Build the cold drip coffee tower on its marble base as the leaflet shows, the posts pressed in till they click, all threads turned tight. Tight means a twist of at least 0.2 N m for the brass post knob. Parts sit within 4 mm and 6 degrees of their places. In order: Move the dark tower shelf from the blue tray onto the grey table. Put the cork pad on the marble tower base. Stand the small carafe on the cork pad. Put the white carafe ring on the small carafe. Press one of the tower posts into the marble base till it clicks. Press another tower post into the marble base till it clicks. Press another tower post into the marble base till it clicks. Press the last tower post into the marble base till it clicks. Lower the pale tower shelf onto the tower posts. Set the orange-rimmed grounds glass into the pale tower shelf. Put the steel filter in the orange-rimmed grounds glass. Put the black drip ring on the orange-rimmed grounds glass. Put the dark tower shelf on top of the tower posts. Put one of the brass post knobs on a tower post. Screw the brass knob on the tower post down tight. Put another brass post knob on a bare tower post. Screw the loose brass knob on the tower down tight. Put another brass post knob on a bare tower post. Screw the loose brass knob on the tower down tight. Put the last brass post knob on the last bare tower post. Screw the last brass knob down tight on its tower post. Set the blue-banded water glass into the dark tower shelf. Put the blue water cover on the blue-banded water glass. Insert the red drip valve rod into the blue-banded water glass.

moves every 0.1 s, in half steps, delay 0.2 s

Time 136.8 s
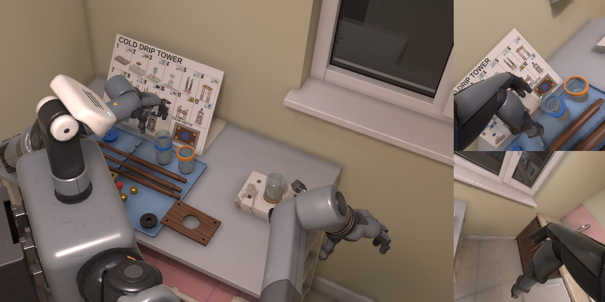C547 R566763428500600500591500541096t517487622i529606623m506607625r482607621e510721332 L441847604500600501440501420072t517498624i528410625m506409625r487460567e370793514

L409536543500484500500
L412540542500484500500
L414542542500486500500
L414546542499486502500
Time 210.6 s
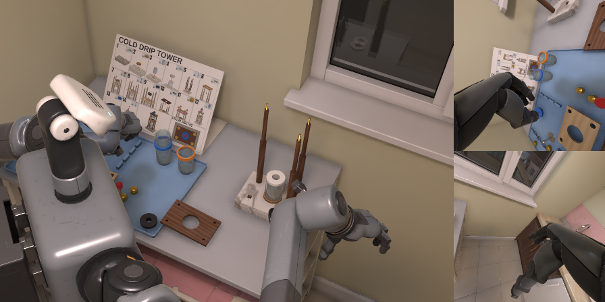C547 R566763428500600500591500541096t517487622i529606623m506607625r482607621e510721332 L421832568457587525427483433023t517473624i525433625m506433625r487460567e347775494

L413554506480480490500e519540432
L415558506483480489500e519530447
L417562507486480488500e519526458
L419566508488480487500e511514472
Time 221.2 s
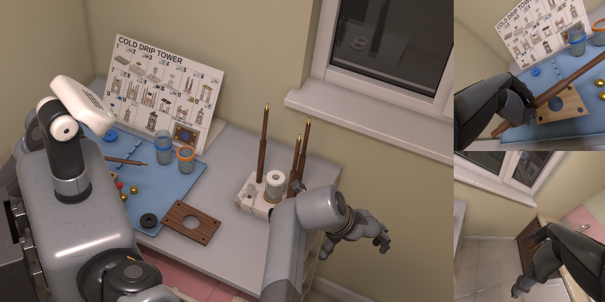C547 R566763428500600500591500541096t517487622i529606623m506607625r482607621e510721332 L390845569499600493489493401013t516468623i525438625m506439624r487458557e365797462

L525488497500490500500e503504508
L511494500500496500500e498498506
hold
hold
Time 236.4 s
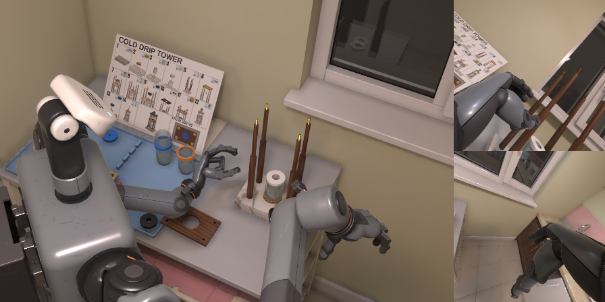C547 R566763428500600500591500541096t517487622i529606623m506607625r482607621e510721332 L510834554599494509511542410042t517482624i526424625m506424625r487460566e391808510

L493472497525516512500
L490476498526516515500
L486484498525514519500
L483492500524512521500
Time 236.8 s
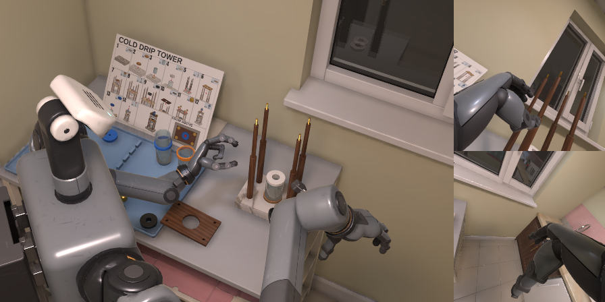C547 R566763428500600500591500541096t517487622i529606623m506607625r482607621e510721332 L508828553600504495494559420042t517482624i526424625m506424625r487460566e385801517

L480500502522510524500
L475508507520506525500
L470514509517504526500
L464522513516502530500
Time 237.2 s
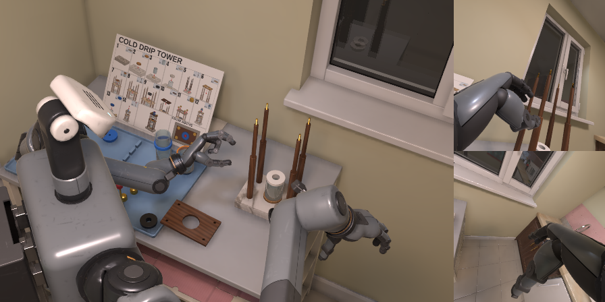C547 R566763428500600500591500541096t517487622i529606623m506607625r482607621e510721332 L505828553597520490479568430042t517482624i526424625m506424625r487460566e378794522

L459528520515498532500
L453532524513494531500e464474492
L446536527511492532500e463478485
L440540530508492533500e462488471
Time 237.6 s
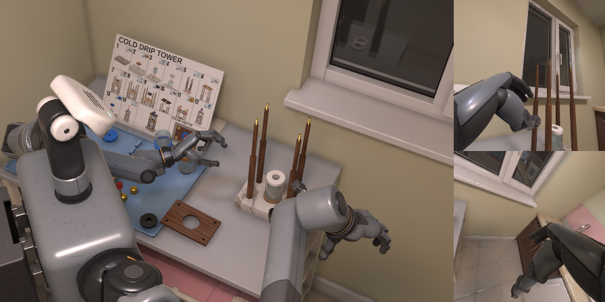C547 R566763428500600500591500541096t517487622i529606623m506607625r482607621e510721332 L496834557590543494463569438042t517482624i526424625m506424625r487460566e370788521

L434540529506490533500e464498457
L430540530504488532500e466510441
L428540529503486529500e478538405
L429536525502488527500
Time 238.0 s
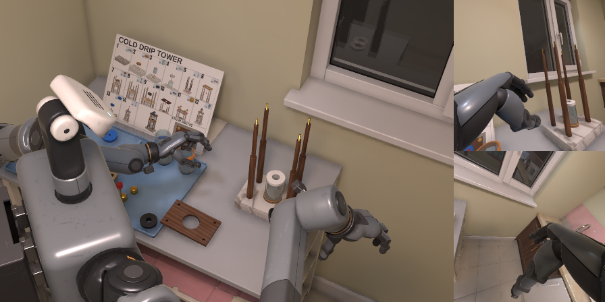C547 R566763428500600500591500541096t517487622i529606623m506607625r482607621e510721332 L482843564577564503451562439042t517482624i526424625m506424625r487460566e362787512

L426536522500490526500
L418540521499488528500
L414540521497486529500
L409540517495484528500
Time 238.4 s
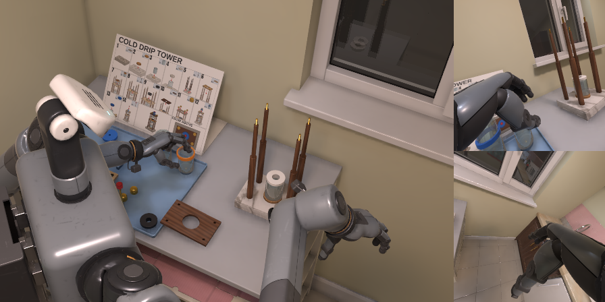C547 R566763428500600500591500541096t517487622i529606623m506607625r482607621e510721332 L463853570559580510444550434042t517482624i526424625m506424625r487460566e364798488

L408536514496484526500
L406532509496486526500
L407530505496488526500
L407528501494488526500
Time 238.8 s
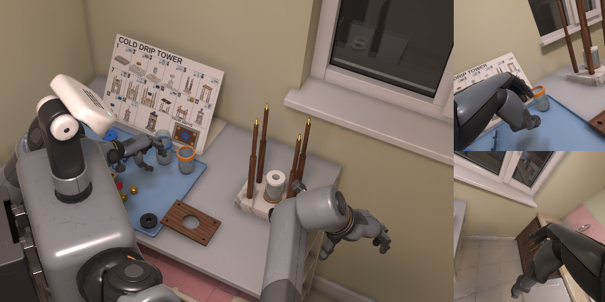C547 R566763428500600500591500541096t517487622i529606623m506607625r482607621e510721332 L445860573543589513443538427042t517482624i526424625m506424625r487460566e365799477

L404526497492486525500e480482481
L403524493490486524500
L402520490491488522500
L402518486491488522500
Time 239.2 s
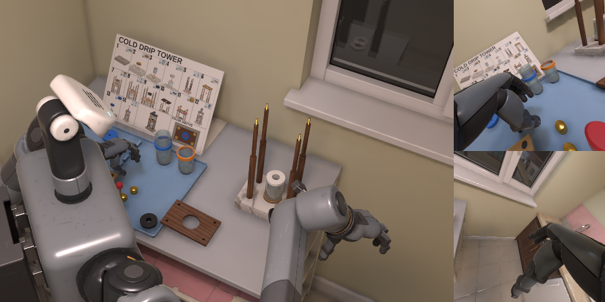C547 R566763428500600500591500541096t517487622i529606623m506607625r482607621e510721332 L421867572522597510445521419042t517482624i526424625m506424625r487460566e361796472

L404516482489486521500
L412512482490488520500
L425510482491492516500
L447508487494494510500
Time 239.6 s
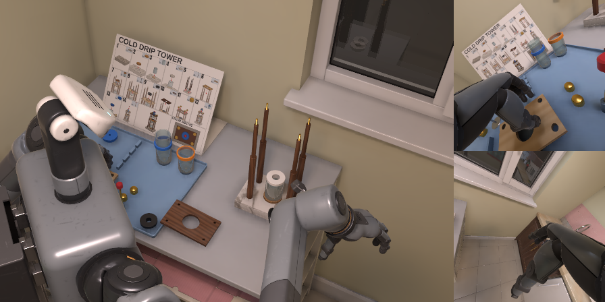C547 R566763428500600500591500541096t517487622i529606623m506607625r482607621e510721332 L399871569506600504451506413042t517482624i526424625m506424625r487460566e358792468

L467506491495496507500
L483502495498498506500
hold
L500500500
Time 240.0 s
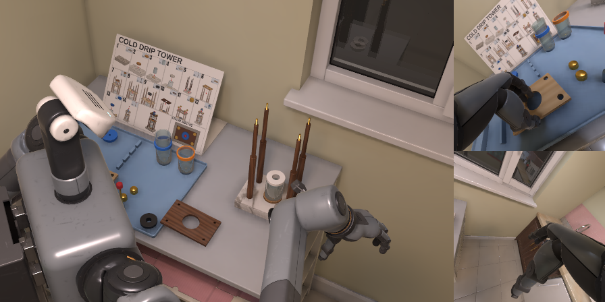C547 R566763428500600500591500541096t517487622i529606623m506607625r482607621e510721332 L390872566500600501454500411042t517482624i526424625m506424625r487460566e356790466

hold
hold
L503508497
L505518493498500499500
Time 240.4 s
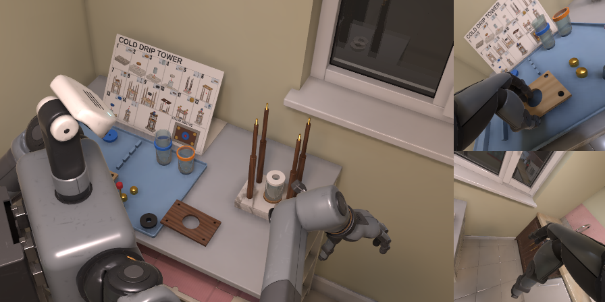C547 R566763428500600500591500541096t517487622i529606623m506607625r482607621e510721332 L390872566499600501454500411042t517482624i526424625m506424625r487460566e356790466

L505524493
L503526497
L501524498
L501516498
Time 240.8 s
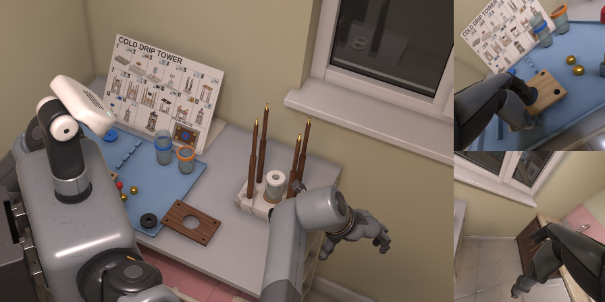C547 R566763428500600500591500541096t517487622i529606623m506607625r482607621e510721332 L391877565500600500454500411042t517482624i526424625m506424625r487460566e358791466

L500508500
L500502500
hold
hold
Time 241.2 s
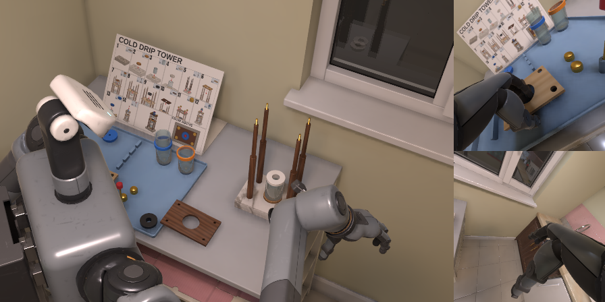C547 R566763428500600500591500541096t517487622i529606623m506607625r482607621e510721332 L391879565499600500454500411042t517482624i526424625m506424625r487460566e358792467

Lt500498500i500502500m500503500
Lt500492500i499508500m500508500
Lt500487500i499513500m500513500
Lt500488500i499513500m500513500
Lt500489500i499506500m500506500
Lt500497499i500503499m500503499
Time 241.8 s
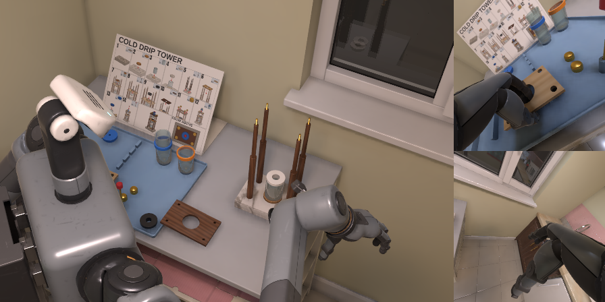C547 R566763428500600500591500541096t517487622i529606623m506607625r482607621e510721332 L391879565499600500454500411022t517473624i525435625m506434626r487460566e358792467

Lt501487495i499507497m500507496r500500498
Lt502478492i499512496m500512494r500500497
Lt503473490i499514496m500514494
L500490500i499513496r500500497
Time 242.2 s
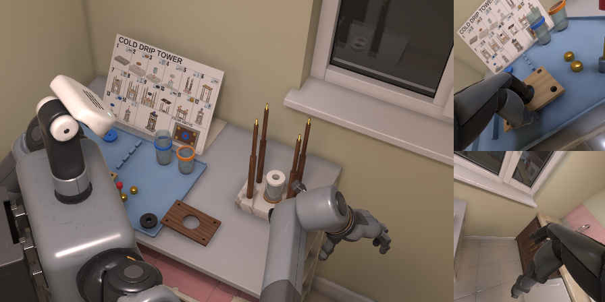C547 R566763428500600500591500541096t517487622i529606623m506607625r482607621e510721332 L391879565499600500454500411020t517473624i525436625m506435625r487460565e358792467

L500478500r500500497
L500482500
L500492500r500500497
hold
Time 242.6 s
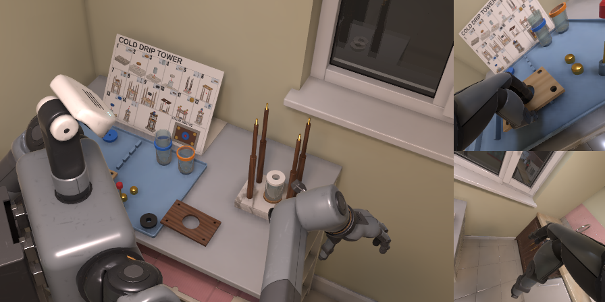C547 R566763428500600500591500541096t517487622i529606623m506607625r482607621e510721332 L391876565499600500454500411019t517472623i525437625m506435625r487460561e357791466

hold
Lr500499498
R500492500e500492500 L500492500e503496497
R500476500e500478500 L500476500e503480497
R501462498e500464500 L500460500r500499498e501464498
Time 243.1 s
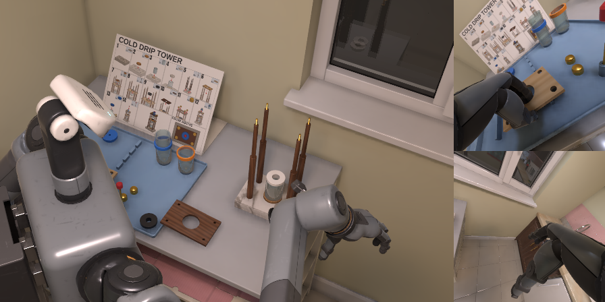C547 R566763428500600500591500541096t517487622i529606623m506607625r482607621e510721332 L391876565499600500454499411019t517472623i525436625m506435625r487459559e358791466

R501452498e500456500 L498452499e499456497
R498450499e500456500 L500452500e497454497
R498454499e500458500 L500454500e498456499
R500468500e500460500 L501466498e502462501
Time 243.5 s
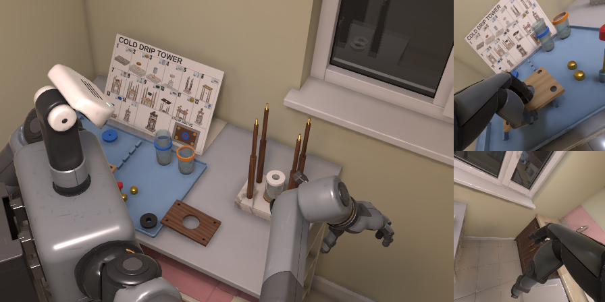C547 R566753428500600500591500541096t517487622i529606623m506607625r482607621e510712332 L391867565499600500454500411019t517472623i525437625m506435625r487458556e357782465

R500486500e500474500 L501484498e504476502
hold
hold
hold
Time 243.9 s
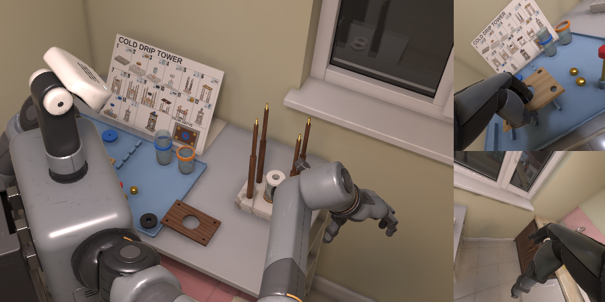C547 R566748428500600500591500541096t517487622i529606623m506607625r482607621e510706332 L391861565499600500454499411019t517472623i525437625m506435625r486458556e358777466

hold
L506490500
L516478498
L528460496500498500500
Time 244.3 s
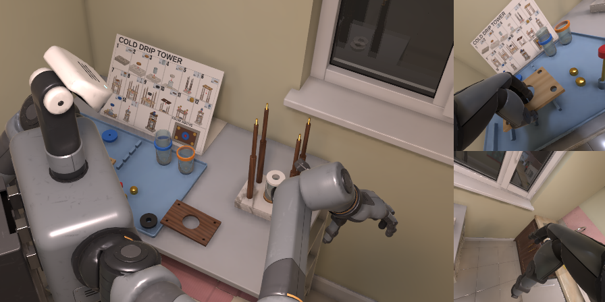C547 R566748428500600500591500541096t517487622i529606623m506607625r482607621e510706331 L391861565499600500454500411019t517472623i525436625m506435625r486458556e358777466

L542444493
L555428492
L564418492
L566416492
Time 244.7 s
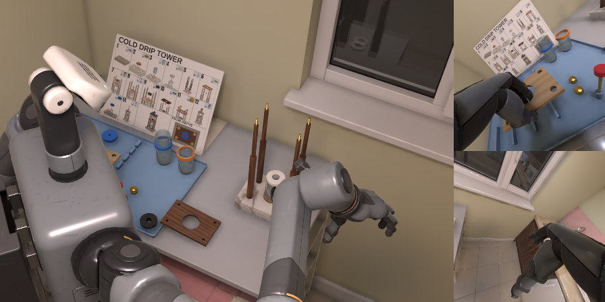C547 R566748428500600500591500541096t517487622i529606623m506607625r482607621e510706331 L399851564500600500455500411019t517472623i525436625m506435625r486458556e360777462

L568416493
L569418496
L571422501e488502540
L579432507e482500566
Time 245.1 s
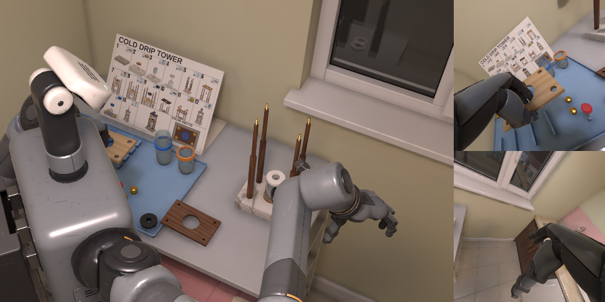C547 R566748428500600500591500541096t517487622i529606623m506607625r482607621e510706331 L414833562500600500455500411019t517472623i525436625m506435625r486458556e362779462

L585440513e504518575
L589448519e528536579
L594452523
L596454524
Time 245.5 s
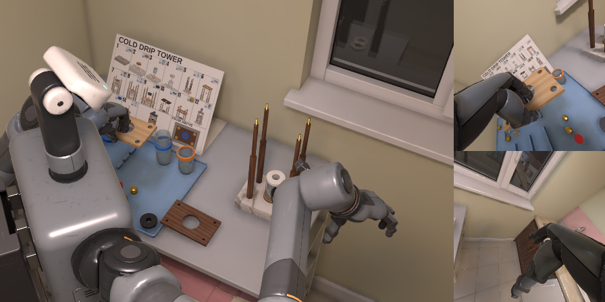C547 R566748428500600500591500541096t517487622i529606623m506607625r482607621e510706331 L431819564499600500455500411019t517472623i525436625m506435625r486458556e363783478

L594454523501500498500
L593454525
L594454523
L593452514
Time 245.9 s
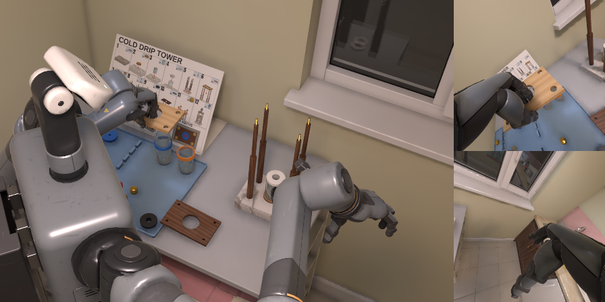C547 R566748428500600500591500541096t517487622i529606623m506607625r482607621e510706331 L452809569500600500455500411019t517472623i525436625m506435625r486458556e376790497

L592452503e573500575
L588450486e562490571
L583450471
L579448459
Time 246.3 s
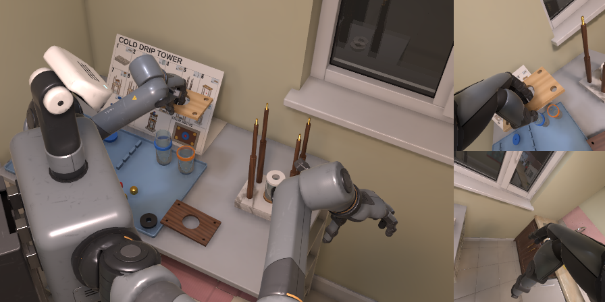C547 R566748428500600500591500541096t517487622i529606623m506607625r482607621e510706331 L475797571500600500455500411019t517472623i525436625m506435625r486458556e392791514

L579448450
L579448448
L579450448
L581454449
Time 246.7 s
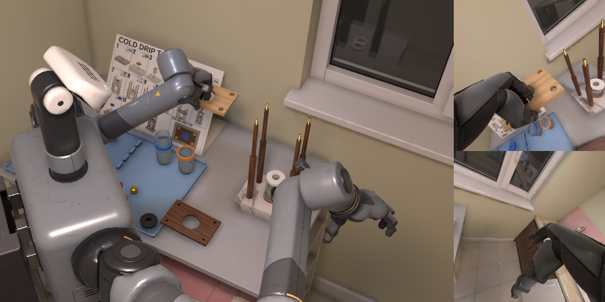C547 R566748428500600500591500541096t517487622i529606623m506607625r482607621e510707331 L490787563500600501455501411019t517472623i525436625m506435625r486458556e409790523

L584462454
L587480462
L590500470498500499500
L593518478
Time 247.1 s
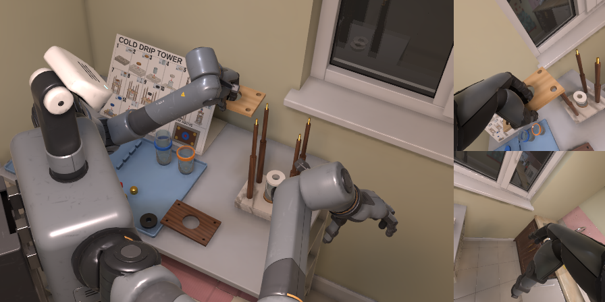C547 R566748428500600500591500541096t517487622i529606623m506607625r482607621e510706332 L511778551500600501455500411019t517472623i525436625m506435625r486458556e429786526

L595530485
L587534488
L573532491501500498500
L550522494
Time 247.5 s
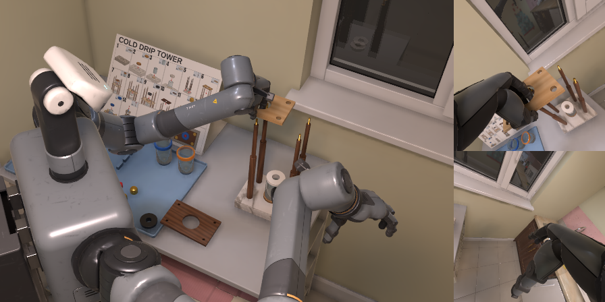C547 R566748428500600500591500541096t517487622i529606623m506607625r482607621e510706331 L531784548499600500456500410019t517472623i525436625m506435625r486458556e443782523

L530512495
L512506496
hold
hold
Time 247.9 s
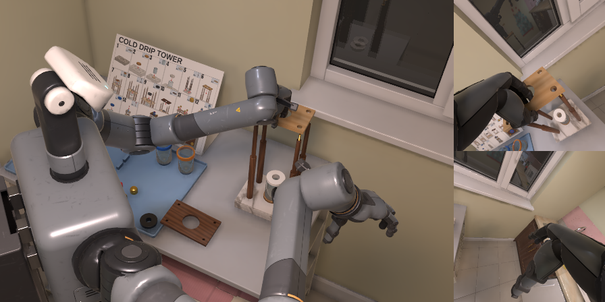C547 R566748428500600500591500541096t517487622i529606623m506607625r482607621e510706331 L539787546500600500456500410019t517472623i525436625m506435625r486458556e448781522

hold
L501504503503500499500
L501510503
L500518504503502497500
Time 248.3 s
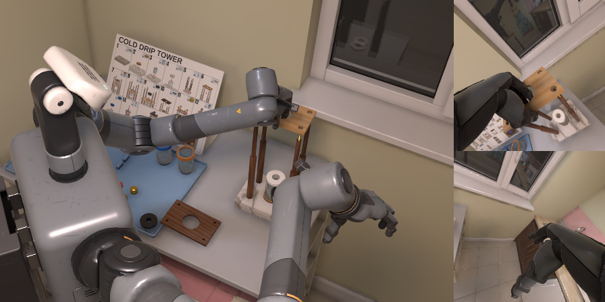C547 R566748428500600500591500541096t517487622i529606623m506607625r482607621e510706331 L539788547500600500456500410019t517472623i525436625m506435625r486458556e447781522

L500524504i499514495r500499500
L499528502503502497500
L500528500
L500520500
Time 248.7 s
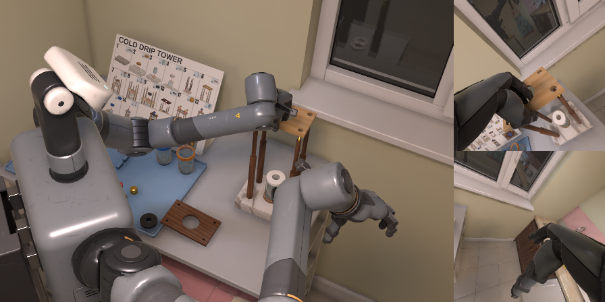C547 R566748428500600500591500541096t517487622i529606623m506607625r482607621e510706331 L539792548502600502455503411019t517472623i525437625m506435625r486457556e445783521

L500514500
hold
hold
hold
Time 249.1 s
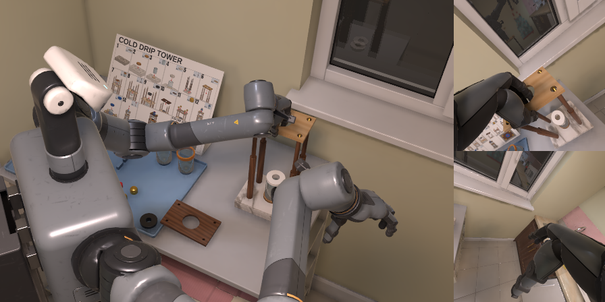C547 R566748428500600500591500541096t517487622i529606623m506607625r482607621e510706331 L539797548502600503454504411019t517472623i525437625m506435625r486457556e443784521

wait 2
L499500497
L499502497
L499506497
L499508497
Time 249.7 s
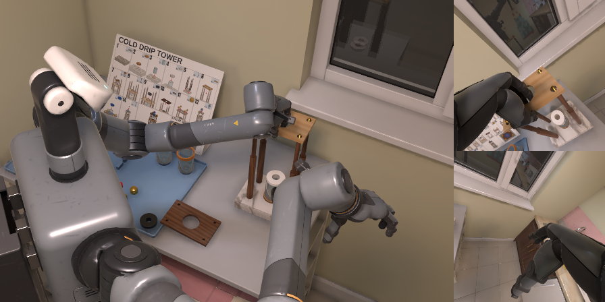C547 R566748428500600500591500541096t517487622i529606623m506607625r482607621e510706331 L539797547502600503454504411019t517472623i525437625m506435625r486457556e443784521

L499510497
L500510500
hold
hold
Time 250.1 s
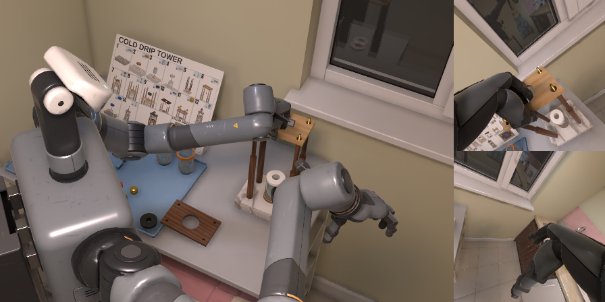C547 R566748428500600500591500541096t517487622i529606623m506607625r482607621e510706331 L539799547502600503454504411019t517472623i525437625m506435625r486457556e442785520

hold
L498504499
L500512500
L500522500
L500532500
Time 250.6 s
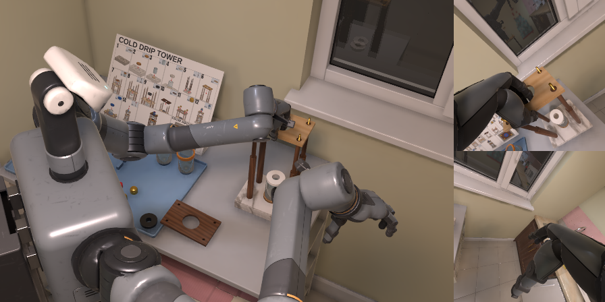C547 R566748428500600500591500541096t517487622i529606623m506607625r482607621e510706331 L539800547502600503454504411019t517472623i525437625m506435625r486457556e442785520

L501542498
L501550498
L500554500498500499500
L498554499t504475492
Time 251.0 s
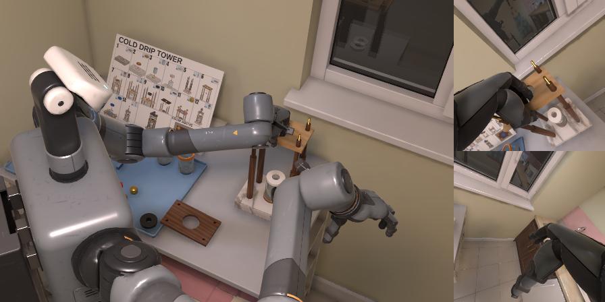C547 R566748428500600500591500541096t517487622i529606623m506607625r482607621e510706331 L539808547502600503454504411019t517472623i525437625m506435625r486457556e440787518

L501552498
L501552498
L501546498
L501538498
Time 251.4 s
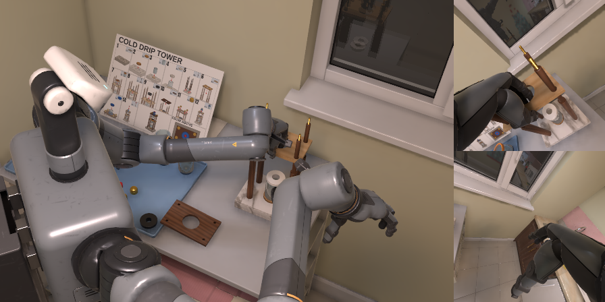C547 R566748428500600500591500541096t517487622i529606623m506607625r482607621e510706332 L539821547502600502454503411019t517472623i525437625m506436625r486457556e438789516

L501526498
L501514498
L501506498
hold
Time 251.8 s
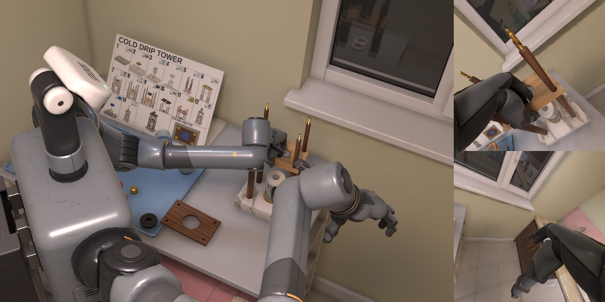C547 R566748428500600500591500541096t517487622i529606623m506607625r482607621e510706332 L539827547502600502454503411019t517472624i525437625m506436625r486457556e437790515

hold
L501500498
hold
L499504497
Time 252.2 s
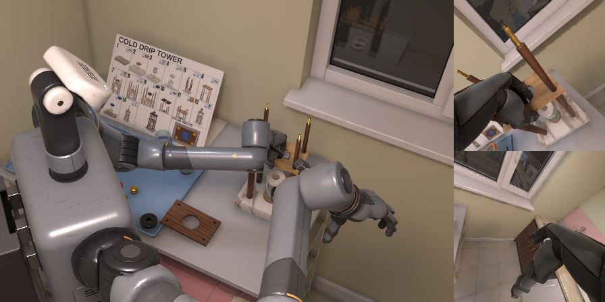C547 R566748428500600500591500541096t517487622i529606623m506607625r482607621e510706332 L539828547502600502454503411019t517472624i525437625m506436625r486457556e437790515

L499508497
L501512498
L501512498
L499508497
L500498500
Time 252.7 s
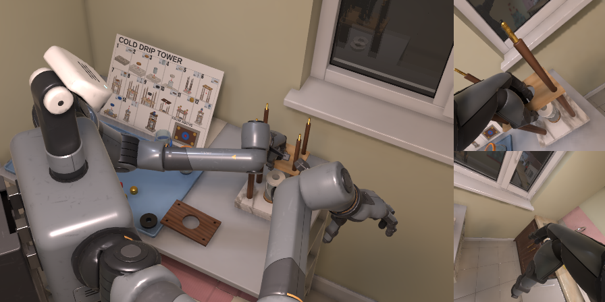C547 R566748428500600500591500541096t517487622i529606623m506607625r482607621e510706332 L539830547502600502454503411019t517472624i525437625m506436625r486457556e437790515

L501498498
hold
hold
hold
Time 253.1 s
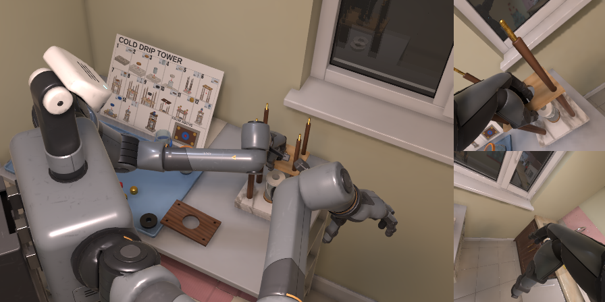C547 R566748428500600500591500541096t517487622i529606623m506607625r482607621e510707331 L539830547502600502454503411019t517472624i525437625m506436625r486457556e437790515

hold
L501500498t503482495i499510497m500509497
Lt501495499i500503499m500503499
Lt500501500i500499500m500499500
Lt500501500i500499500m500499500
Lt500502500i500498500m500498500
Lt500502500i500498500m500498500
Lt500506500i501494500m500494500r500501502
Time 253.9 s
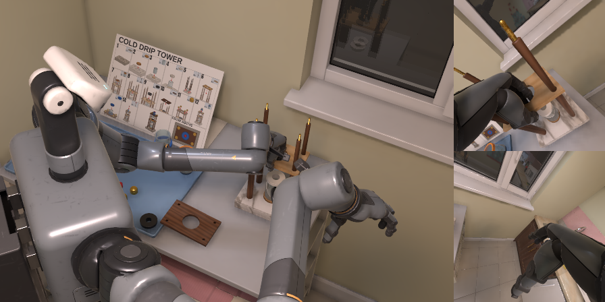C547 R566748428500600500591500541096t517487622i529606623m506607625r482607621e510706331 L539830547502600502454503411024t517474624i525434625m506433625r486457556e437790515

Lt500510500i501487499m500489499r500502506
Lt500514500i502483499m500486499r500503506
Lt500516500i502483500m500484500r500502507
Lt500515500i501486500m500485500r500501505
